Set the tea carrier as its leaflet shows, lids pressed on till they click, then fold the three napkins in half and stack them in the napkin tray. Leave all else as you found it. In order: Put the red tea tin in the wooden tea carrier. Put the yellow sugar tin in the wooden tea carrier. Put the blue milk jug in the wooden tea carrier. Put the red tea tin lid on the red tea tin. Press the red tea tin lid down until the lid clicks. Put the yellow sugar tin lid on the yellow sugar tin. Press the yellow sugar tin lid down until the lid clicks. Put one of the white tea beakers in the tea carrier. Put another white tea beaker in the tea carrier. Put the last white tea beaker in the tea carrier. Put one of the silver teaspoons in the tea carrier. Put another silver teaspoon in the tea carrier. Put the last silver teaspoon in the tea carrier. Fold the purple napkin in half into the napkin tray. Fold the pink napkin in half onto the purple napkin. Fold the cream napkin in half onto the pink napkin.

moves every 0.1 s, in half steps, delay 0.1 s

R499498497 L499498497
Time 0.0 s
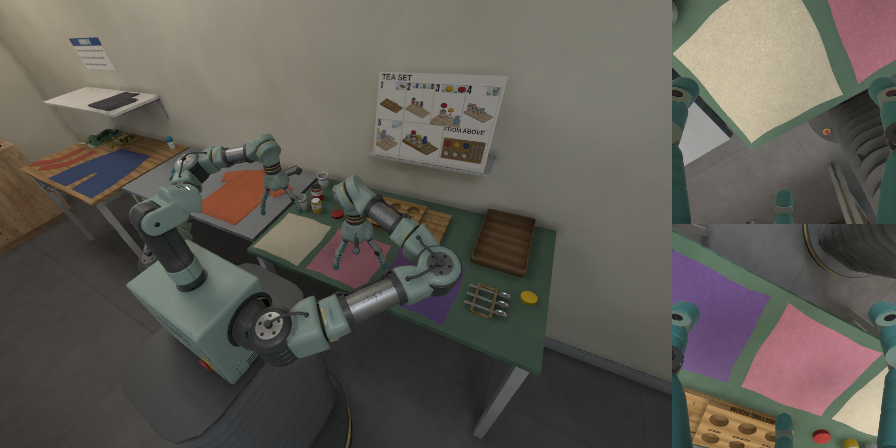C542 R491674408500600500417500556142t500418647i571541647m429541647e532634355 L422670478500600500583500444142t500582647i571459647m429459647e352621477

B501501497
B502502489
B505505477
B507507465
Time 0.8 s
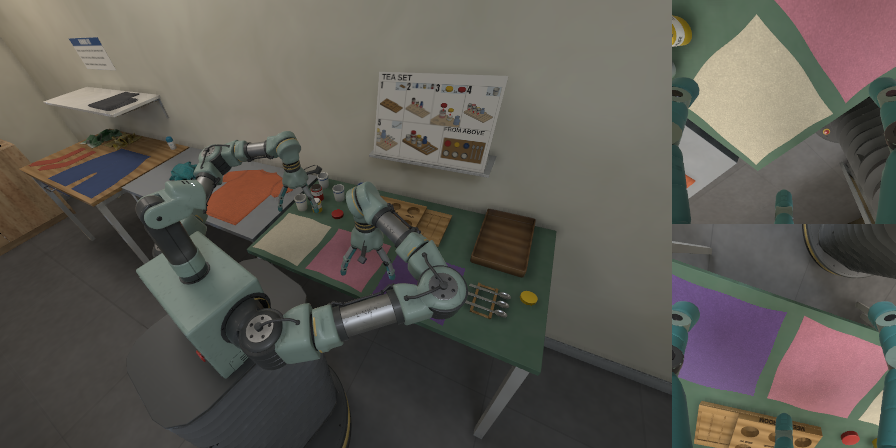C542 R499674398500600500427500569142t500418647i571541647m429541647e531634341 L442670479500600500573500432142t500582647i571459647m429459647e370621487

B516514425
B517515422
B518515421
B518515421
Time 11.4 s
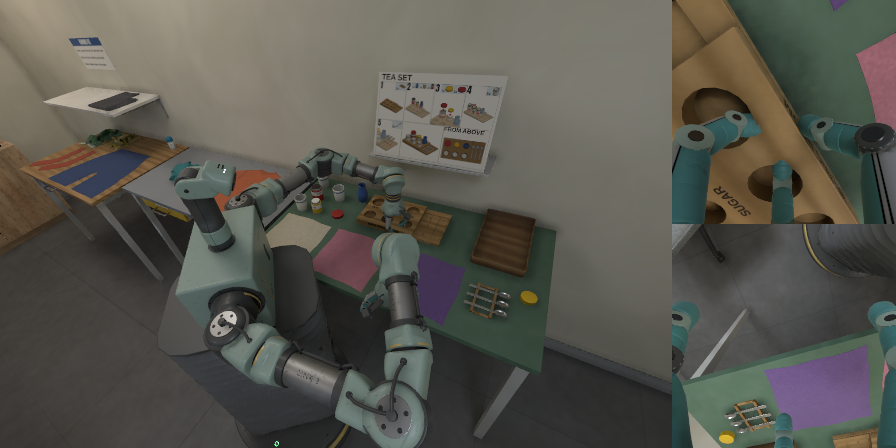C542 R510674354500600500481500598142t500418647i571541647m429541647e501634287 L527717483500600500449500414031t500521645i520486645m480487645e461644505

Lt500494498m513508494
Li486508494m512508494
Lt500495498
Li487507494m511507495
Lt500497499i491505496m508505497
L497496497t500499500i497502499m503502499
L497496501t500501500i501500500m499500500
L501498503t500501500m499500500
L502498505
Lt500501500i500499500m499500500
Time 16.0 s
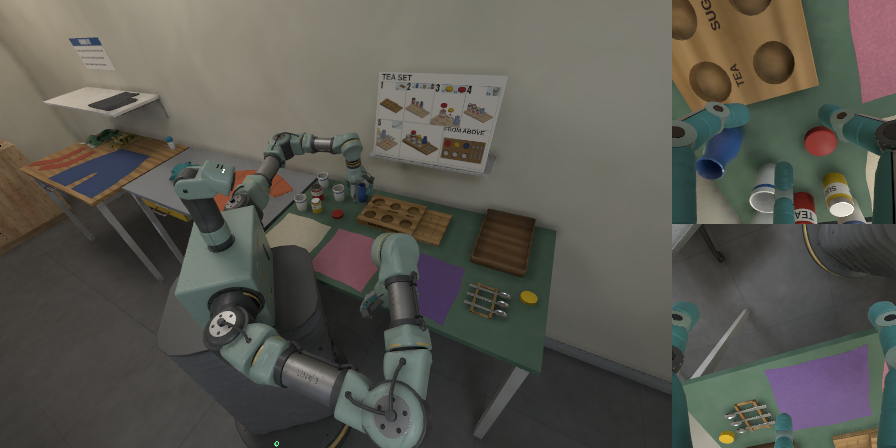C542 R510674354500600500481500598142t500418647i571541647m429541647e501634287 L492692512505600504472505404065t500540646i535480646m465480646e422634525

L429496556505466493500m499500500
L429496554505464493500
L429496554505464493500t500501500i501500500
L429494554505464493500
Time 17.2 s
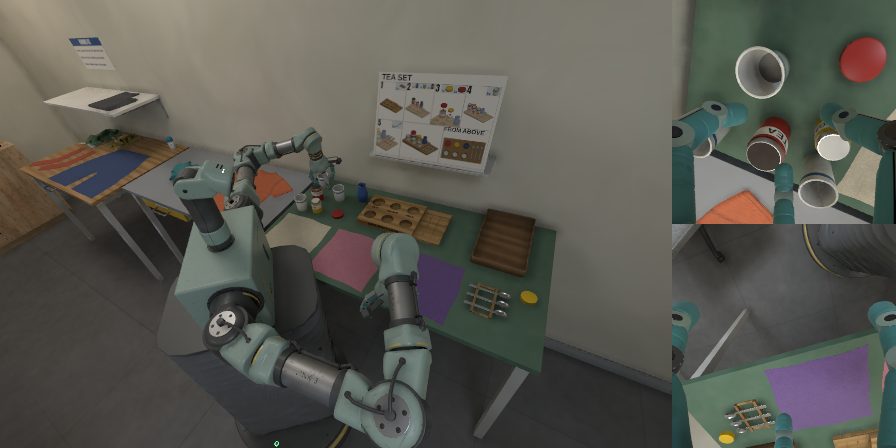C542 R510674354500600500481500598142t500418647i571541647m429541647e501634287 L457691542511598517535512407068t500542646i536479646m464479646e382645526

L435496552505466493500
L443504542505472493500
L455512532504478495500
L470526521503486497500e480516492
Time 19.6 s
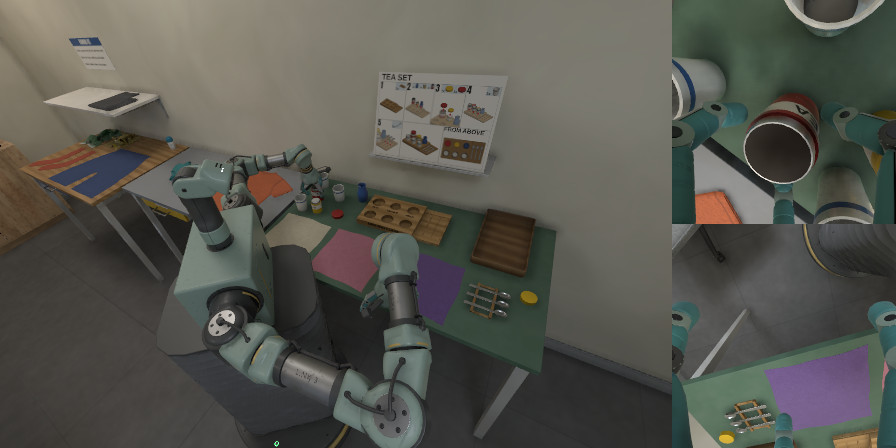C542 R510674354500600500481500598142t500418647i571541647m429541647e501633287 L444710553511597523557513419069t500543646i536479646m463478646e368653522

Lt500496500i497502500m503502500
Lt500488500i490506500m510506500
hold
Lt500497499i496502499m504503499
Lt500494498i492505497m508505497
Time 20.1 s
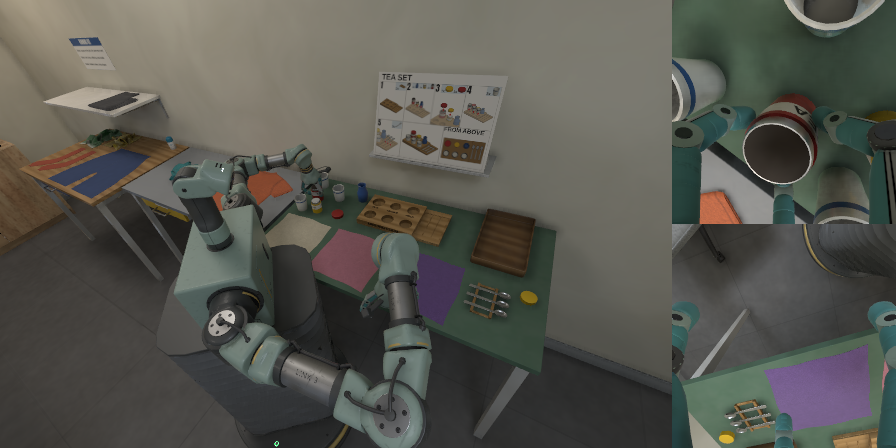C542 R510674354500600500481500598142t500418647i571541647m429541647e501633287 L444710553511597523557513419054t500534647i530483647m470482647e369653522

Lt500489496i485509494m514508495
Lt500488496m515508495
hold
hold
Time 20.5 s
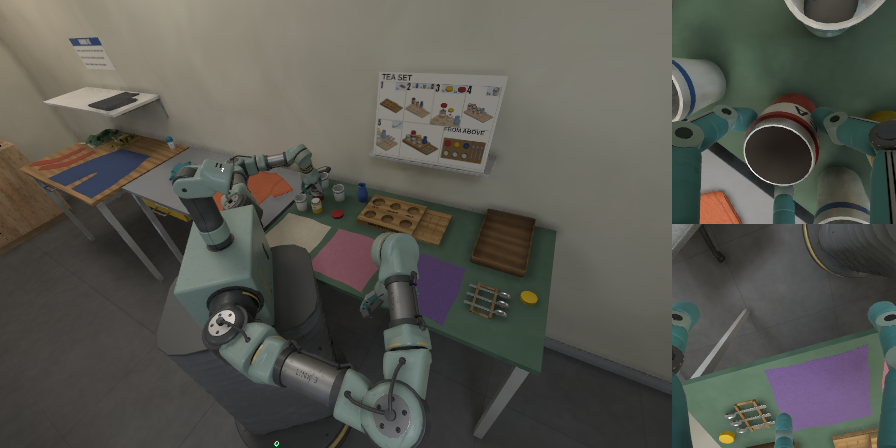C542 R510674354500600500481500598142t500418647i571541647m429541647e501633287 L444710553511597523557513419051t500534646i529483645m471483646e369653522

L499478497t500489497
L499460497
L499442497e507498503
L499432497
L499424497
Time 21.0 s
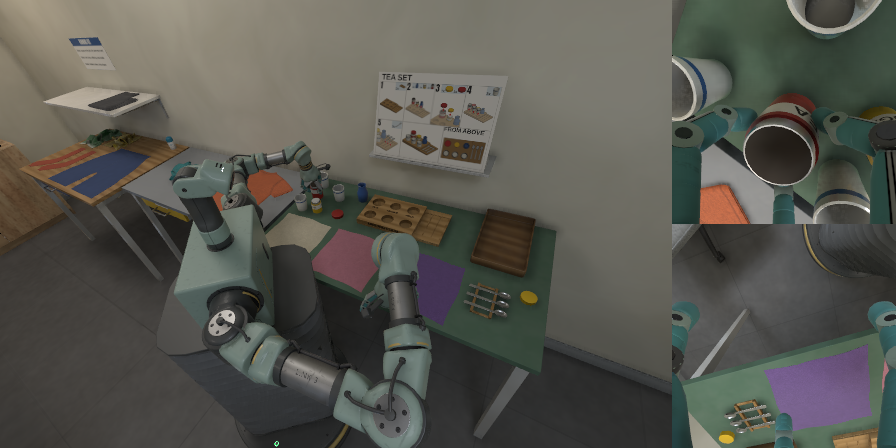C542 R510674354500600500481500598142t500418647i571541647m429541647e501633287 L444706553511597523557513419051t500534646i529483645m471483646e369652522

L499424497
L505432493
L516442487500502500500
L537460472
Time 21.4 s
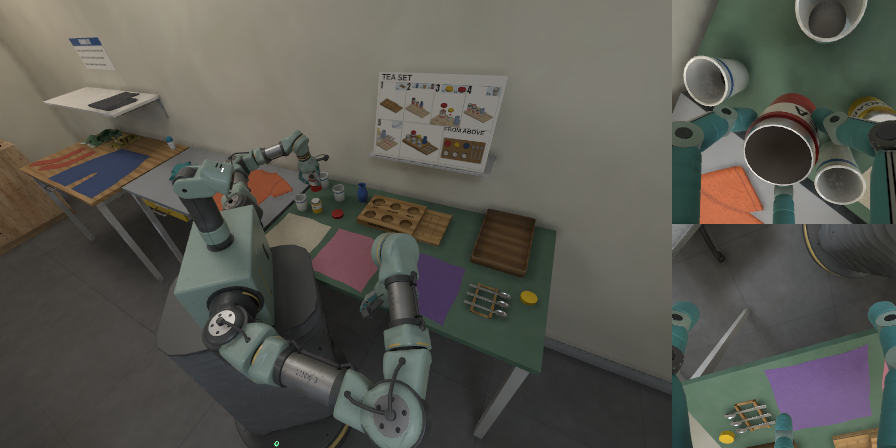C542 R510674354500600500481500598142t500418647i571541647m429541647e501633287 L444694553511597523557513419051t500534646i529483645m471483646e370651522

L557478458500504500500
L572490447499504502500i487509496m513509496
L580496443499506502500
L582496440
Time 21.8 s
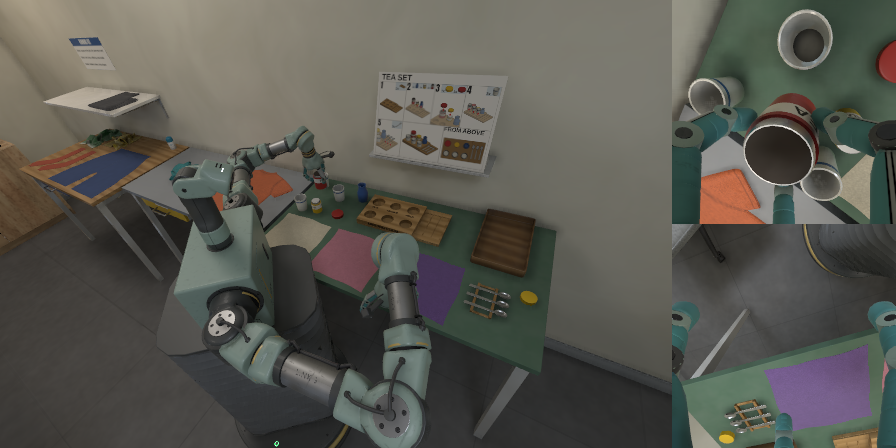C542 R510674354500600500481500598142t500418647i571541647m429541647e501633287 L452689547512597523556513418051t500534646i529484645m471483646e377647525

L582496440500506500500
L582496440
L581496441498506499500
L581496441498506499500
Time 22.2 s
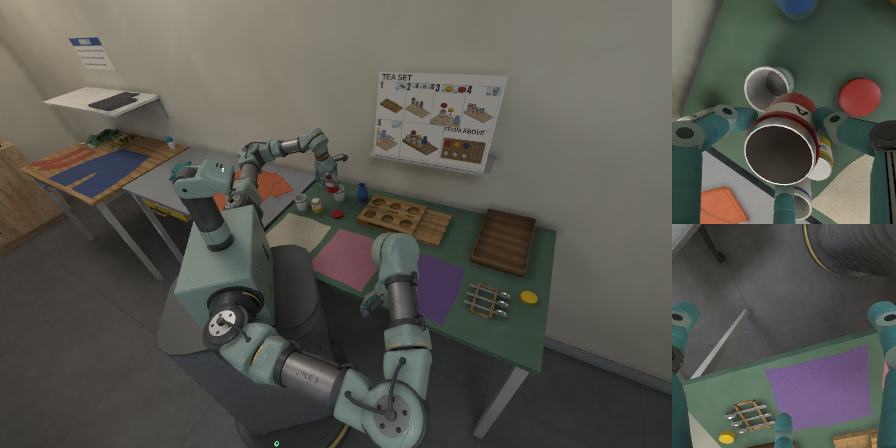C542 R510674354500600500481500598142t500418647i571541647m429541647e501633287 L467689538512597522553513416051t500534646i529484646m471484646e390642527

L581496441
L575498446500504500500
L570500452
L565504459
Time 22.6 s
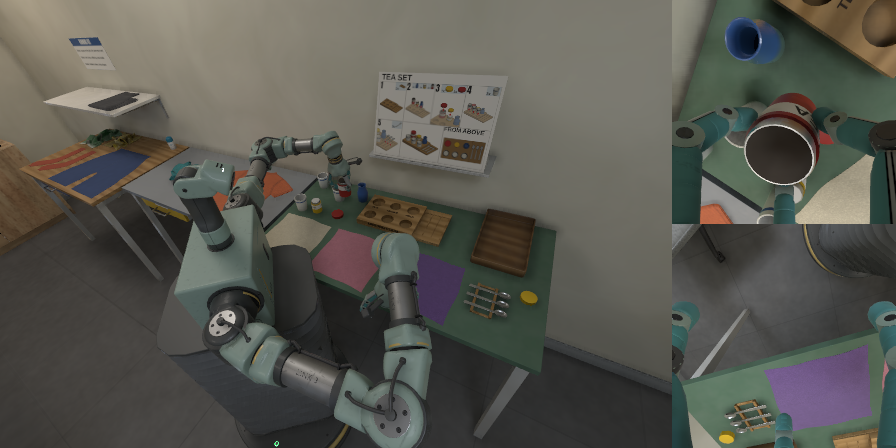C542 R510674354500600500481500598142t500418647i571541647m429541647e501633287 L481689528512597521551512415051t500534646i529484646m471484646e404638528

L563506465
L563508466e570486486
L564510469
L564510469
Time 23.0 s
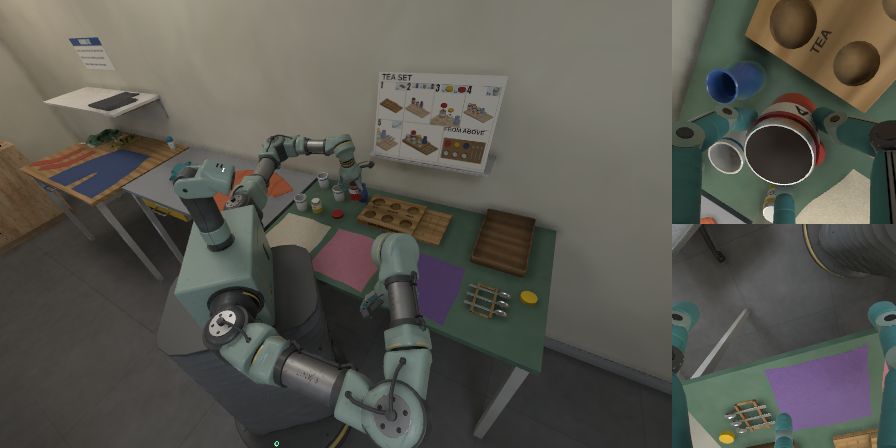C542 R510674354500600500481500598142t500418647i571541647m429541647e501633287 L492691522512597521550512414051t500534646i529484646m471484646e417636526

L560510472
L554512483
L547512495
L542512508
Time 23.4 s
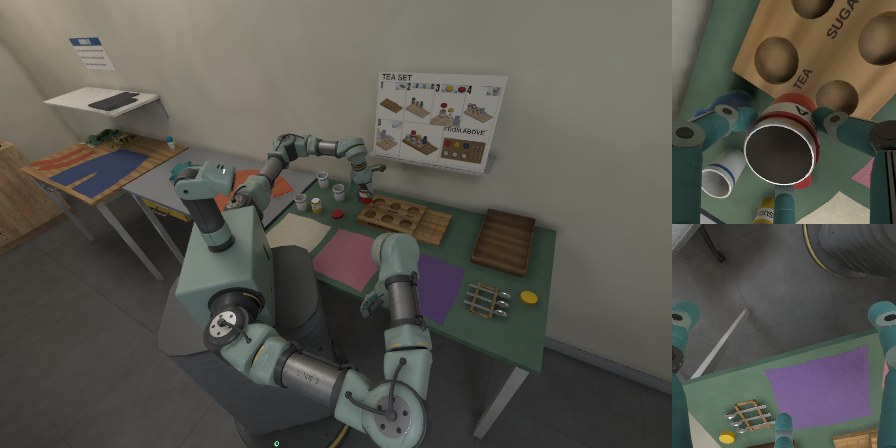C542 R510674354500600500481500598142t500418647i571541647m429541647e501634287 L503694517512597521550513414051t500534646i529484646m471484646e428635523

L538514519
L535516525
L534516528
L531516525
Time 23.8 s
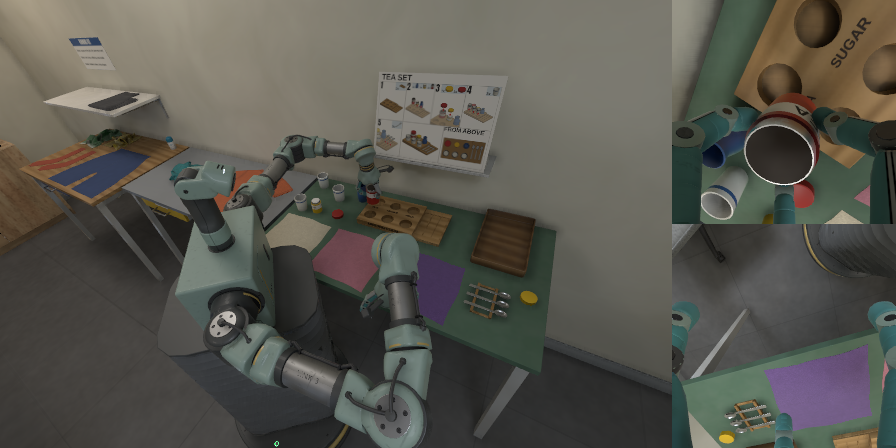C542 R510674354500600500481500598142t500418647i571541647m429541647e501634287 L511697520512597521550512414051t500534646i529484646m471484646e434636521

L525516523
L519514516
L513512511i488509496m514509495
L507506505
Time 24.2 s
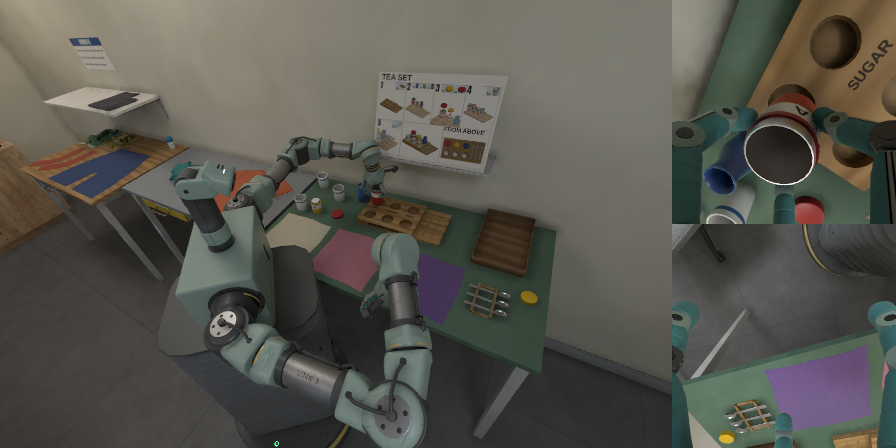C542 R510674354500600500481500598142t500418647i571541647m429541647e501634287 L516700525512597521550512414051t500534646i529484646m471484646e438638519

hold
hold
hold
L497500497
L497504497
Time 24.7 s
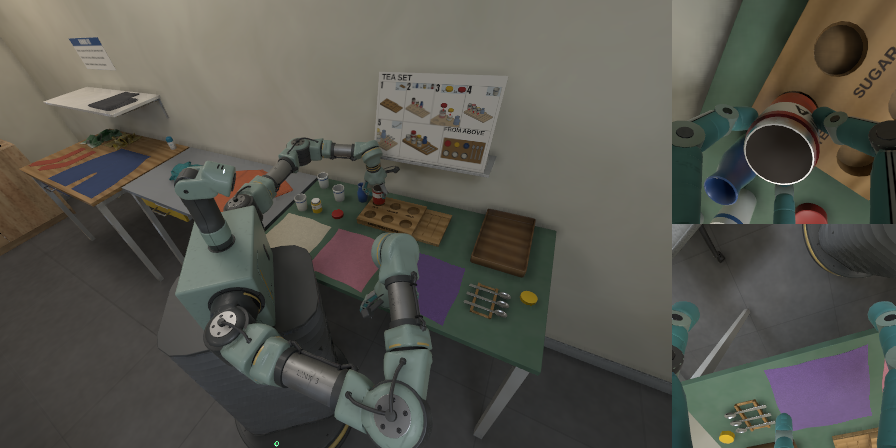C542 R510674354500600500481500598142t500418647i571541647m429541647e501634287 L517701525512597521550512414051t500534646i529484646m471484646e439638519

L497508497
L497510497
L496510499
L498512499
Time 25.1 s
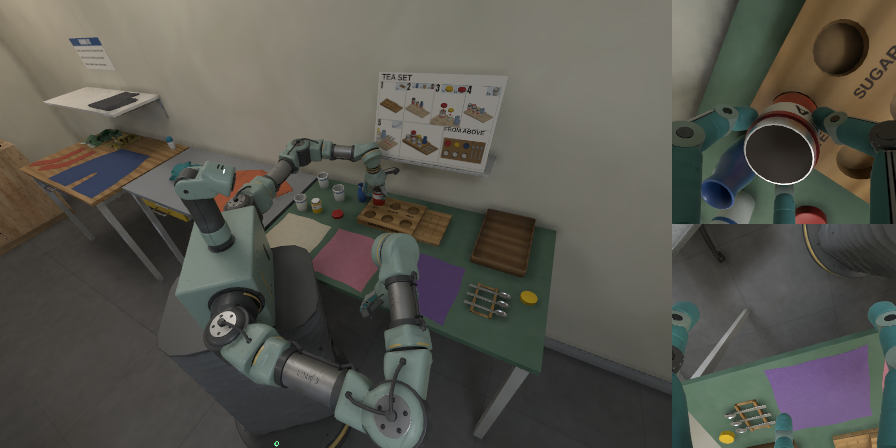C542 R510674354500600500481500598142t500418647i571541647m429541647e501634287 L517703525512597521550512414051t500534646i529484646m471484646e439639519

L498512499
L499512497
L497512497
L499510497
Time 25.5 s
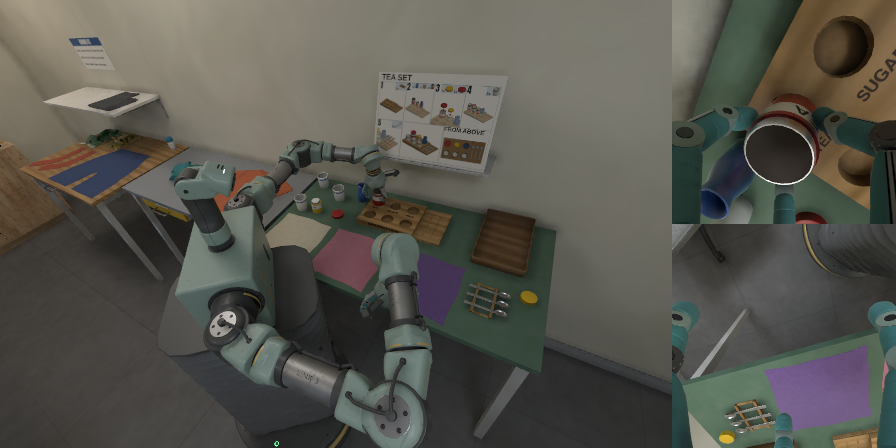C542 R510674354500600500481500598142t500418647i571541647m429541647e501634287 L516706525512597521550512414051t500534646i529484646m471484646e439641519

hold
hold
hold
Lt500494499i494505498m507505498
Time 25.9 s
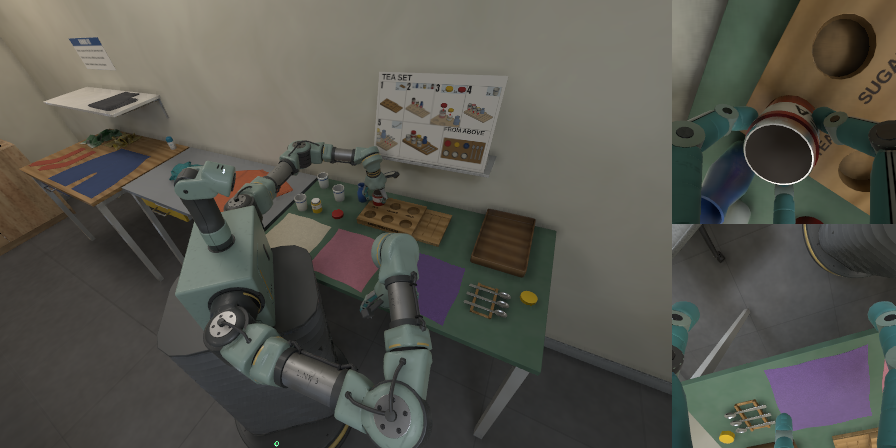C542 R510674354500600500481500598142t500418647i571541647m429541647e501634287 L517707525512597521550512414051t500534646i529484646m471484646e439641519

Lt500501500i499500500m500500501
Lt500501500i501499500m499499500
Lt500503500i502499500m498499500
Lt500503500i503499500m497499500
Lt500506500i506496500m494497500
hold
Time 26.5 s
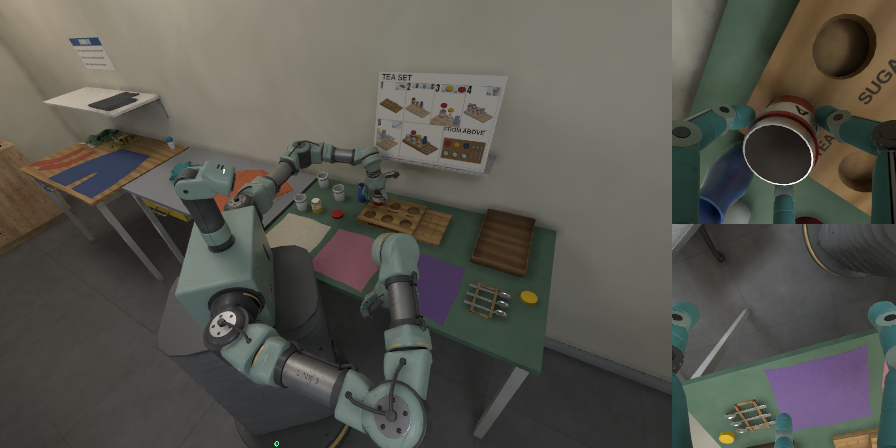C542 R510674354500600500481500598142t500418647i571541647m429541647e501634287 L517708525512597521550512414057t500538646i532483646m469482646e439641519

Lm496497500
hold
L496488499
L496474499503500499500
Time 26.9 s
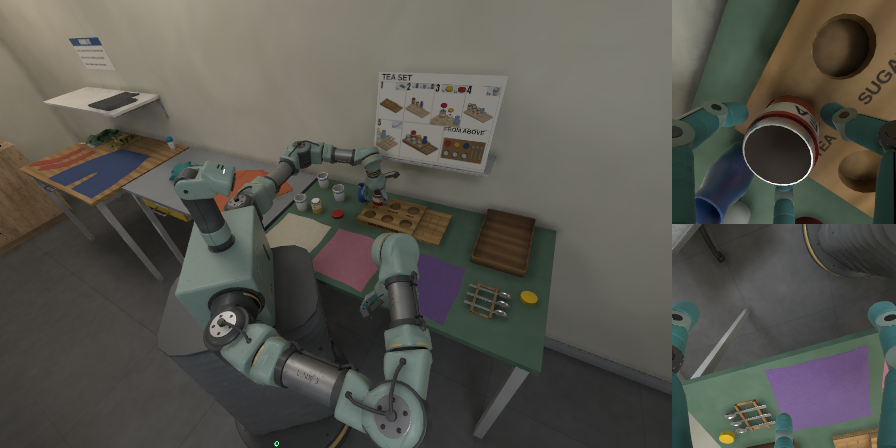C542 R510674354500600500481500598142t500418647i571541647m429541647e501634287 L517708525512597521550512414068t500542646i537479646m464479646e439641519

L497462497503500497500
L499454497506500496500m499500500
L496456494506500496500
L491460486
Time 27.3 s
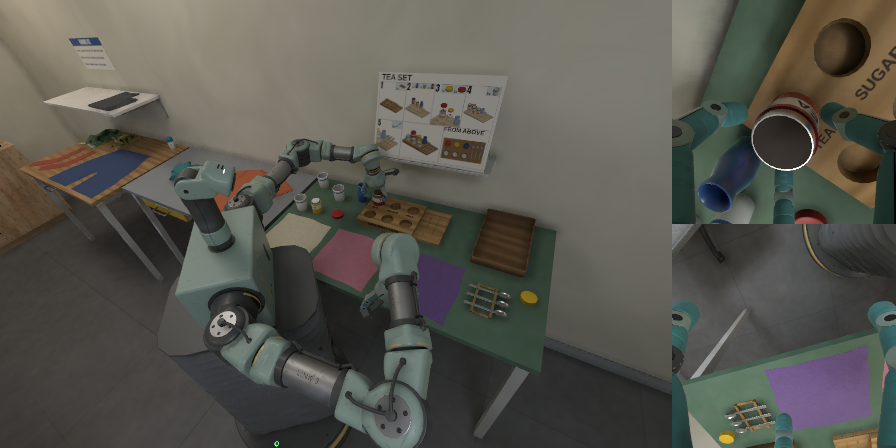C542 R510674354500600500481500598142t500418647i571541647m429541647e501634287 L516703525513596523550513414069t500542646i537479646m463479646e438639519

L483466472503500497500
L473472455
L465476441m501500500
L457476434
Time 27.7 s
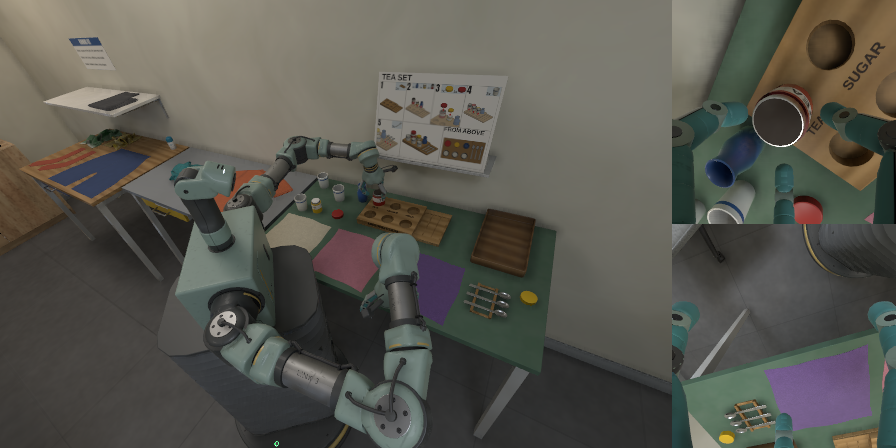C542 R510674354500600500481500598142t500418647i571541647m429541647e501634287 L514697521515596525550514415069t500542646i537479646m463479646e436637520

L449478444499496502500t500498500i497501500m503502500
L438484465499492502500t500494499i492504499m508505499
L426490492499484502500t500498500i497501500m503502500
L414492511497478501500t500501501i502499501m498499501
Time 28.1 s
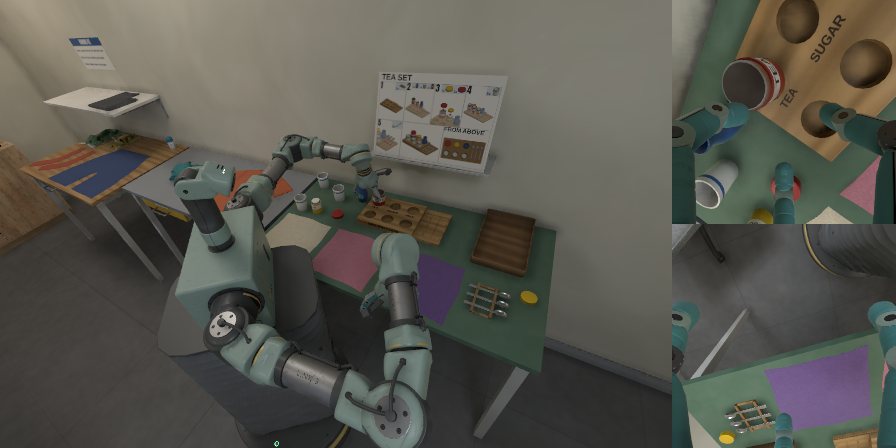C542 R510674354500600500481500598142t500418647i571541647m429541647e501634287 L506694512515596525552514416063t500540646i534480646m466481646e431635522

L407494524497474501500m496498501
L405494527498474499500i502499500
L405496527499474502500m499499500
L405496527499474502500
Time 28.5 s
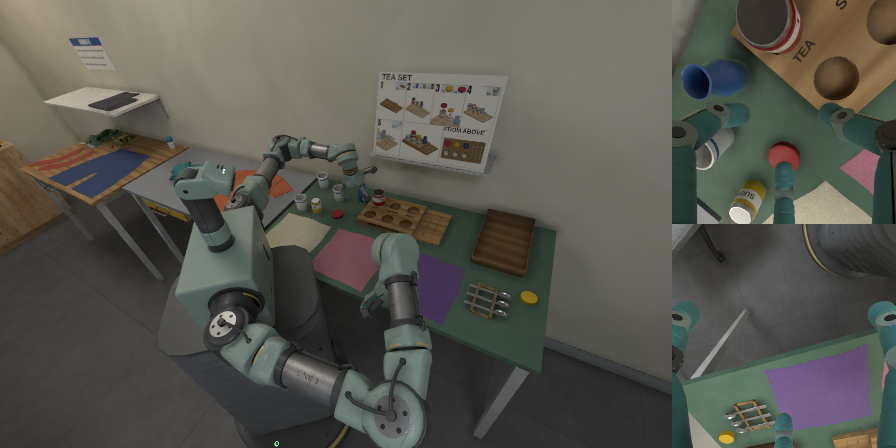C542 R510674354500600500481500598142t500418647i571541647m429541647e501634287 L491693515511596526563513423066t500541647i535480647m465480647e419636526

L405494527499474502500t500499500m501500500
L405494527497474501500
L405494527497474501500
L405494527497474501500
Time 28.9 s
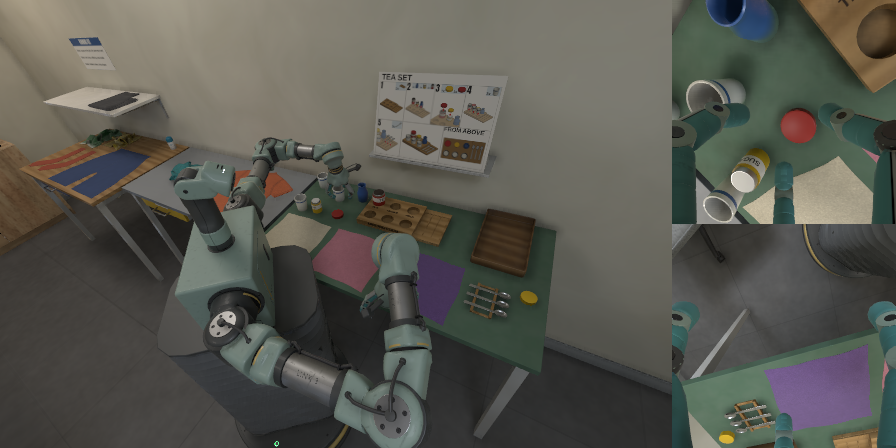C542 R510674354500600500481500598142t500418647i571541647m429541647e501634287 L475693520507596527574513434065t500541647i535480646m465480647e404639528

L405494529500474500500t500499500i499500501
L405494527500474500500
L408494526499476502500m501501500
L413494526499476502500i499501500
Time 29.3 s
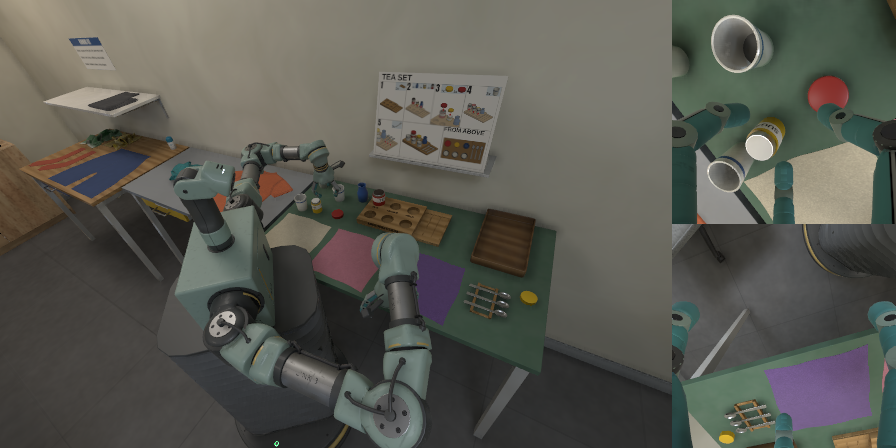C542 R510674354500600500481500598142t500418647i571541647m429541647e501634287 L459693525503596526583512446064t500540647i535480647m465480647e389643527

L425502520499480502500
L445512515500484500500
L467526508
L484540502
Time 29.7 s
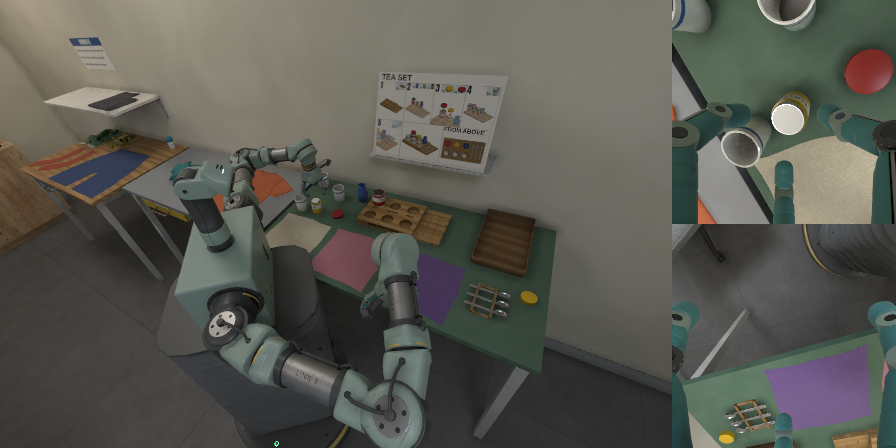C542 R510674354500600500481500598142t500418647i571541647m429541647e501634287 L446693529499597526589512457063t500540647i534480647m466481647e377647525

L494548500e497512497
L498548499e498510499
L499544497500500500500e500508500
L499540497e502504501
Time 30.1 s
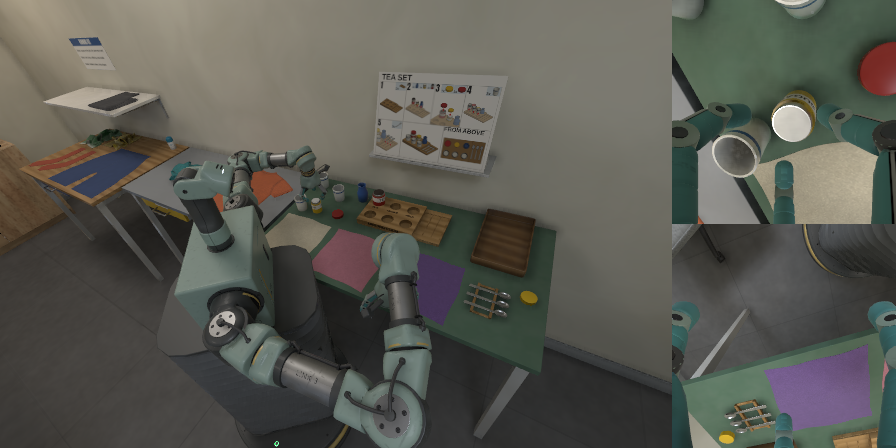C542 R510674354500600500481500598142t500418647i571541647m429541647e501634287 L444701530498597526590513458063t500540647i534480647m466481647e375649524

L497538497e502502501
L499536497e506504500
L499534497
L499530497
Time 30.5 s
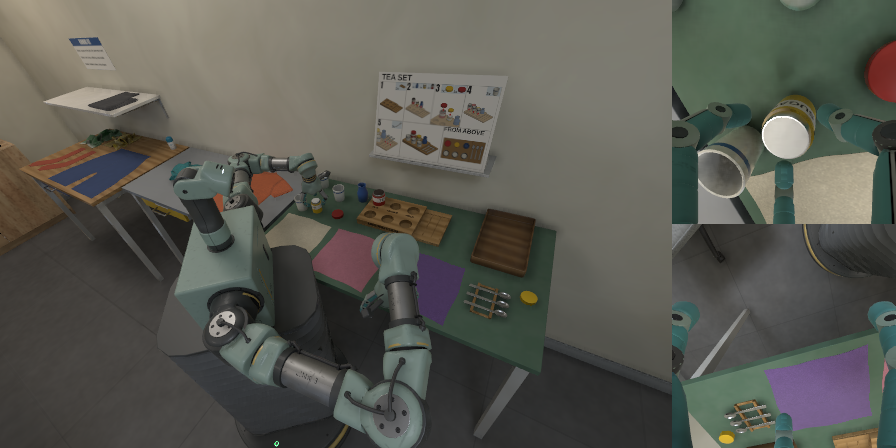C542 R510674354500600500481500598142t500418647i571541647m429541647e501634287 L444708530498597526590513458063t500540647i534480647m466481647e375650524

L498524499
hold
hold
hold
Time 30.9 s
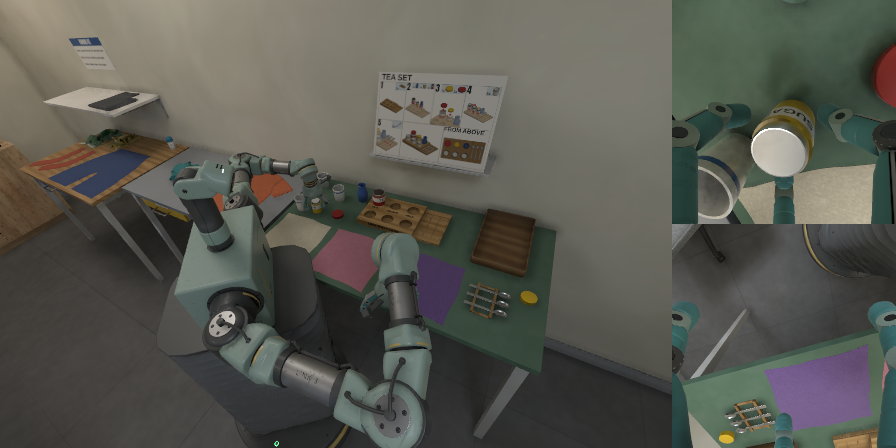C542 R510674354500600500481500598142t500418647i571541647m429541647e501634287 L444713530498597526590513458063t500540647i534480647m466481647e375650524

hold
Lt500491500i492505500m508504500
Lt500487500i489506500m511506500
Lt500496499i498501499m502501499
Lt500495498i493504498m507504498
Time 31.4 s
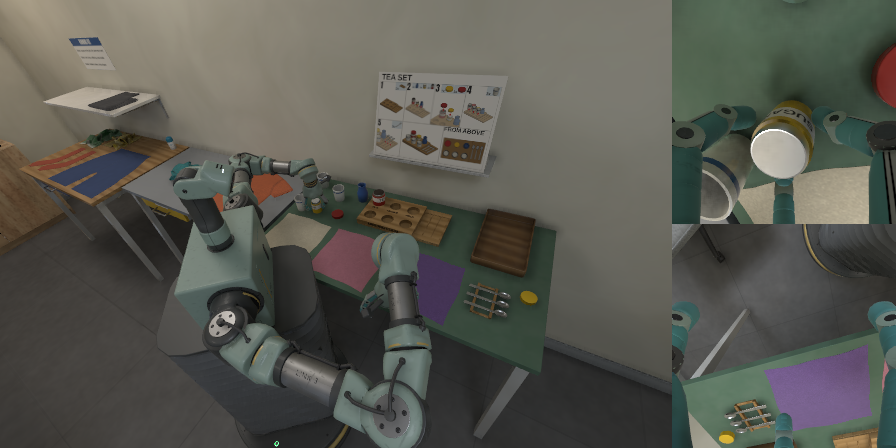C542 R510674354500600500481500598142t500418647i571541647m429541647e501634287 L444713530498597526590513458049t500532647i528484647m472484647e375650524

Lt500491496i489507495m512507495
Lt500486495i482510493m518511493
hold
Lt500487496i484508494
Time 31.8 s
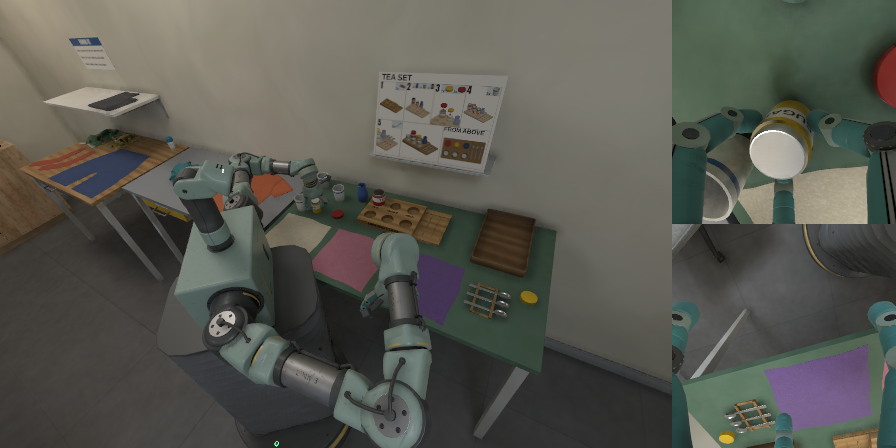C542 R510674354500600500481500598142t500418647i571541647m429541647e501634287 L444713530498597526590513458043t500529646i525486646m475485646e375650524

Li485508494
hold
hold
L499480497
L499462497
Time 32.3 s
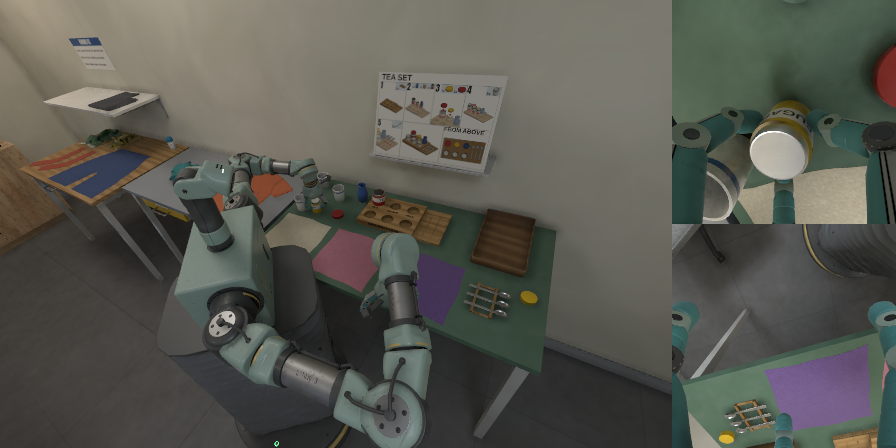C542 R510674354500600500481500598142t500418647i571541647m429541647e501634287 L444713530498597526590513458042t500529646i525486646m475485646e375650524

L499442497
L501434496
L510442491500506500500
L523454485500514500500
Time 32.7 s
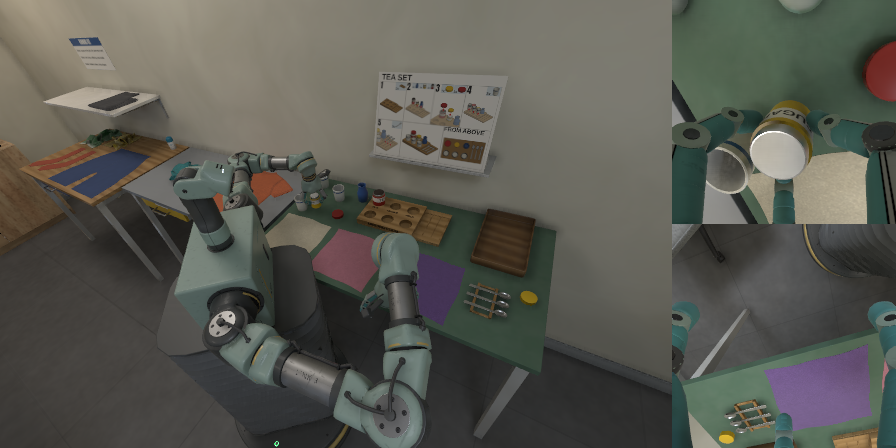C542 R510674354500600500481500598142t500418647i571541647m429541647e501634287 L444705530499597526590513458042t500529646i525486646m475485646e375649524

L539470477500524500500
L552480471500530500500
L560486468500534500500
L562488468500536500500
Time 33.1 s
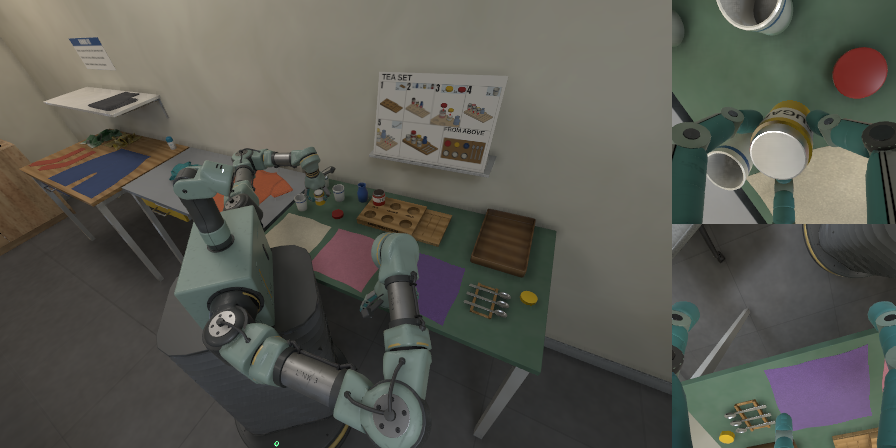C542 R510674354500600500481500598142t500418647i571541647m429541647e501634287 L451700527502597525583513446042t500529646i525486646m475485646e380647526

L562488468500536500500
L560488468498536499500
L560488468498536499500
L562488468498536499500
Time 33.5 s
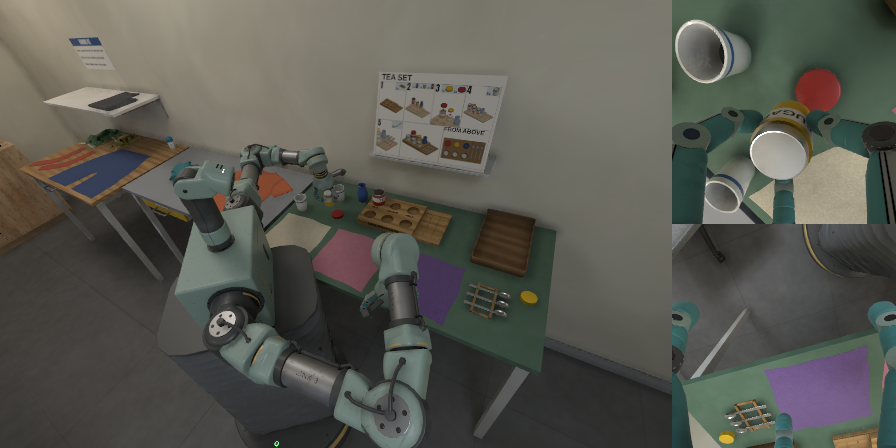C542 R510674354500600500481500598142t500418647i571541647m429541647e501634287 L462699521507597524570512429042t500529646i525486646m475485646e389644527

L563488466500536500500
L565490465500534500500
L570492463500524500500e576474498
L578494460498514499500e588470494
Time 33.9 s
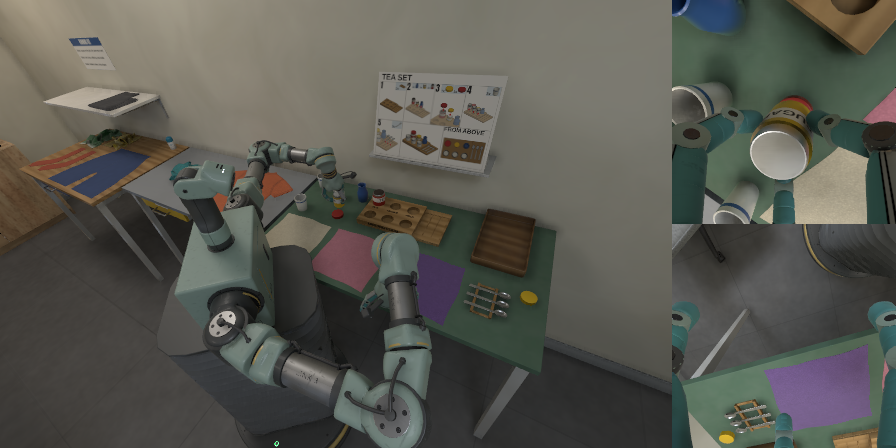C542 R510674354500600500481500598142t500418647i571541647m429541647e501634287 L473697516511597522553512416042t500529646i525486646m475485646e399641528

L583496457e597466489
L586498456e601472484
L587498454e606478477
L588498455e605484472
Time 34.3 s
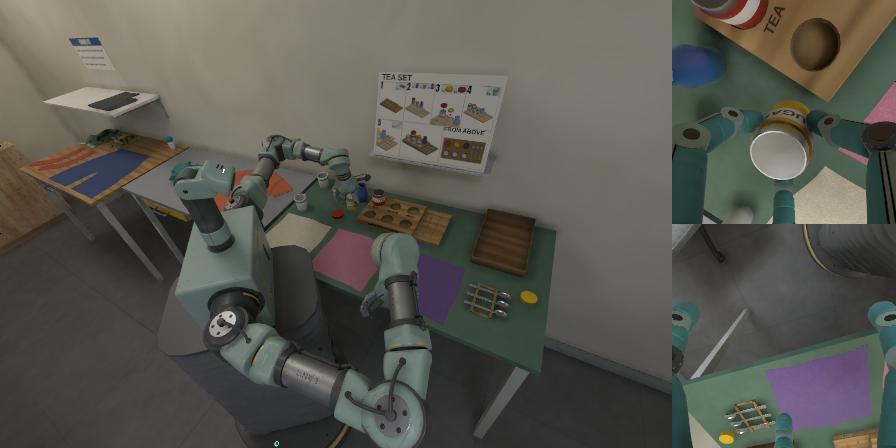C542 R510674354500600500481500598142t500418647i571541647m429541647e501634287 L488698509512597520550512414042t500529646i525486646m475485646e415636526

L588498455e602490469
L587500454
L586498456501502498500
L582500461
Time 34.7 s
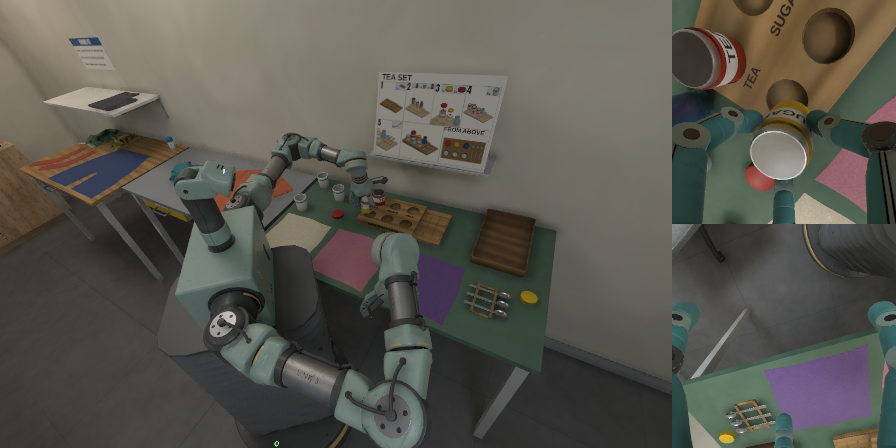C542 R510674354500600500481500598142t500418647i571541647m429541647e501634287 L504698502512597520550512414042t500529646i525486646m475485646e432633522

L576502476
L569504495
L564506512
L560508521
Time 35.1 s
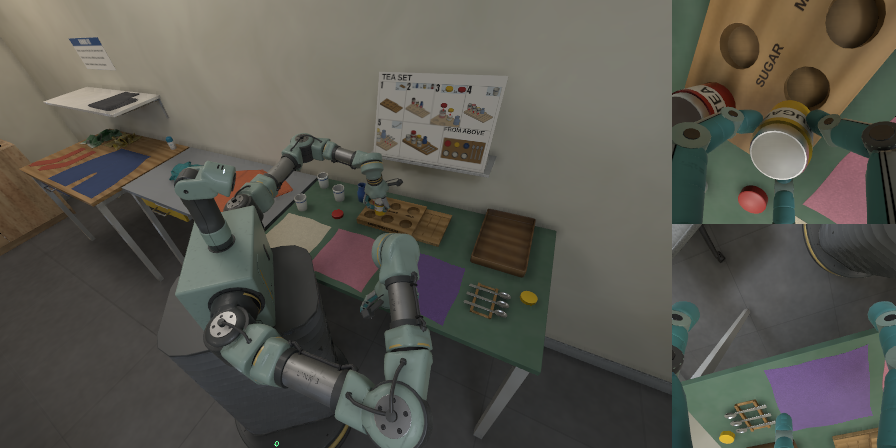C542 R510674354500600500481500598142t500418647i571541647m429541647e501634287 L517699498512597521549512414042t500529646i525486646m475485646e444633516

L554508526
L547506529
L538504534
L530504538
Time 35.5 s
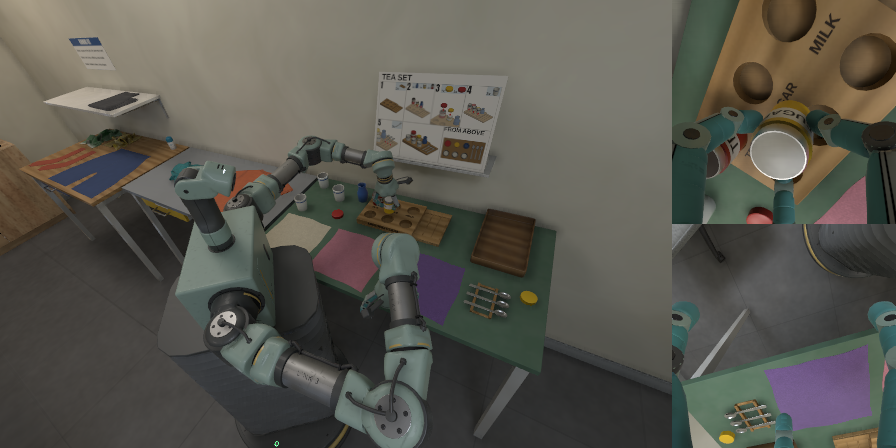C542 R510674354500600500481500598142t500418647i571541647m429541647e501634287 L527701503512597520549512414042t500529646i525486646m475485646e451634512

L525504540
L524504542
L522506537
L520508531
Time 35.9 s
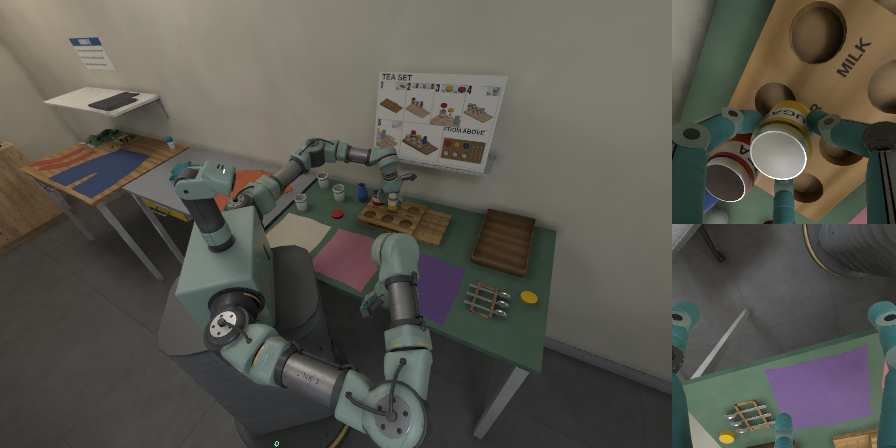C542 R510674354500600500481500598142t500418647i571541647m429541647e501634287 L532702510512597520549512414042t500529646i525486646m475485646e454636510

L513508522
L509506516
L503502508
hold
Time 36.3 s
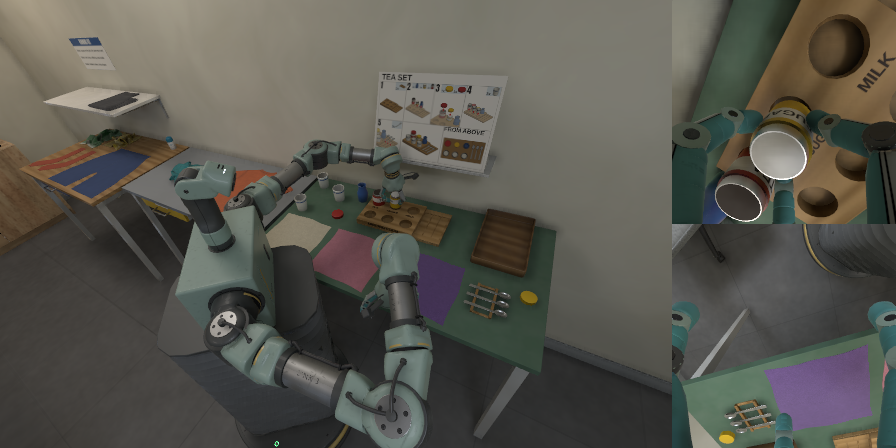C542 R510674354500600500481500598142t500418647i571541647m429541647e501634287 L534704515512597520549512414042t500529646i525486646m475485646e456637508

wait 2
L497500497i485507495m516511493
L497504497
L497508497
L496510499
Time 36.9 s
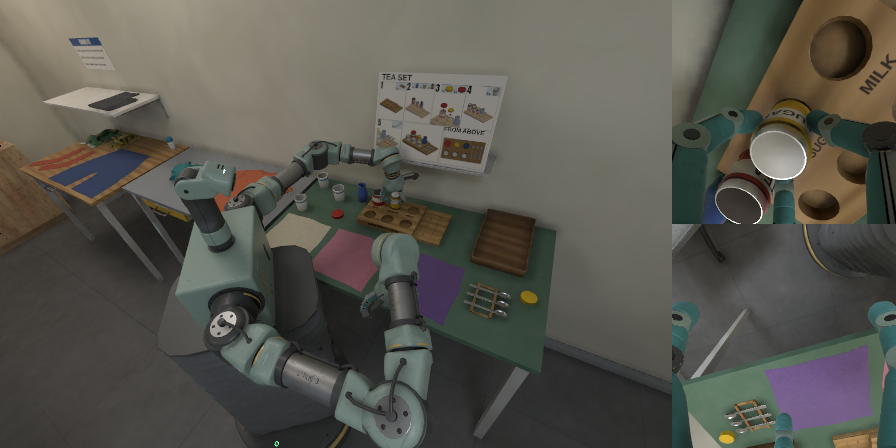C542 R510674354500600500481500598142t500418647i571541647m429541647e501634287 L534705515513597521549512414042t500529646i524486646m474486646e457638508

L496512499
L496512499
L498512499
L498512499
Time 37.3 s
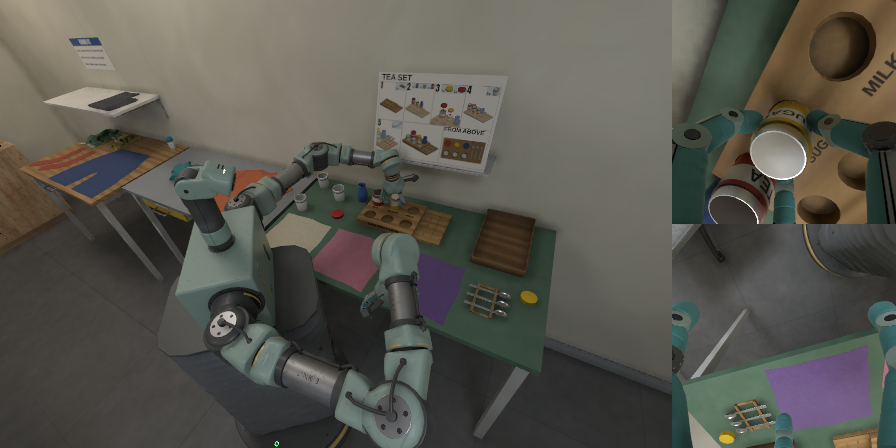C542 R510674354500600500481500598142t500418647i571541647m429541647e501634287 L534707515513597521549512414042t500529646i524486646m474486646e457639508

L499512497
L499510497
hold
hold
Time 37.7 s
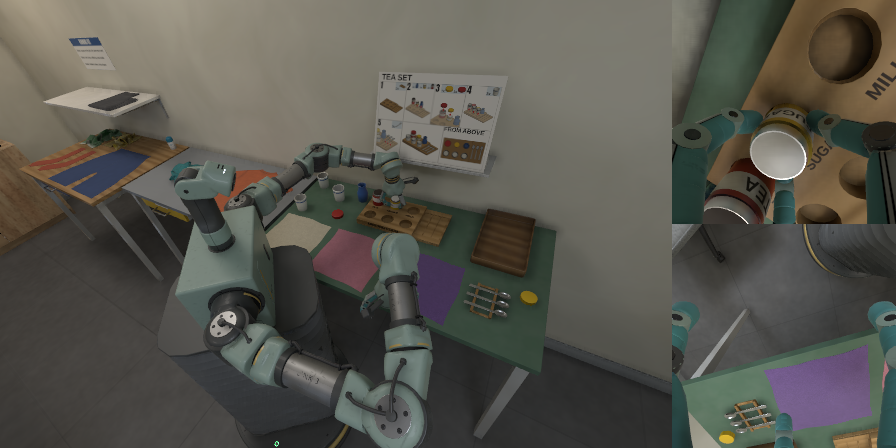C542 R510674354500600500481500598142t500418647i571541647m429541647e501634287 L534710515513597521549512414042t500529646i524486646m474486646e457641508

L496498499
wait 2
Li486509494m516510493
Lt500490497i489507496m513508495
Lt500497499i496502499m504503499
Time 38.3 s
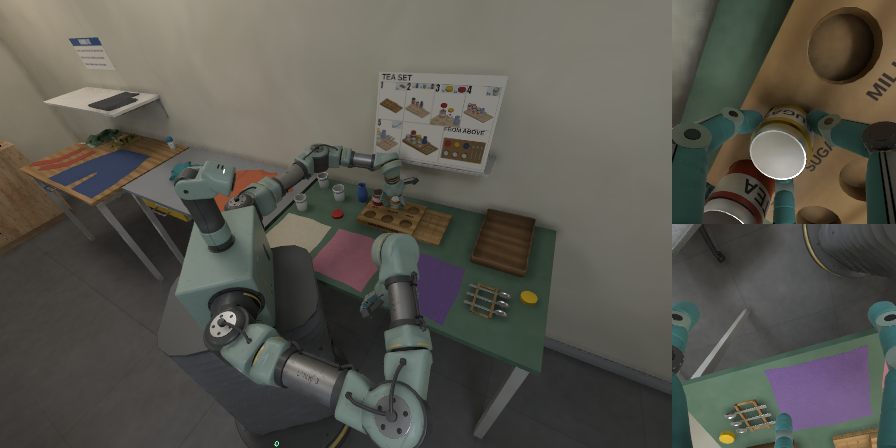C542 R510674354500600500481500598142t500418647i571541647m429541647e501634287 L534711515513597521549512414042t500529646i525486646m474486646e457641508

Lt500501500i500499500m499500500
Lt500502500i501499500m498499500
Lt500503500i502498500m497499500
Lt500504500i503498500m497498500
Lt500505500i506497500m496497500
hold
